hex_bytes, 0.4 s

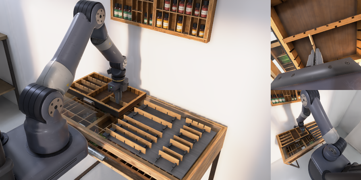R -69 753 1156, 0 100 0, 60 0 80, 3. Base. Camera 780, 1 51 86, 100 -3 0

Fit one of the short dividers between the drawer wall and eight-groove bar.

8007FE8177FA7FC800D7B800800800
